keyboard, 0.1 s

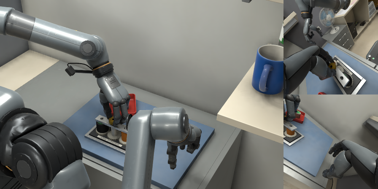R 110 768 786, 0 100 1, 51 -1 86, 60, tips 17 9 124, 27 85 125, 6 85 125, -13 40 67. L -78 782 955, 0 100 0, -67 0 74, 19, tips 17 -29 124, 25 -66 126, 6 -64 124, -13 -42 56. Camera 885, 1 59 81, 100 -1 0

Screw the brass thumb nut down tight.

L> s1 e13 x15
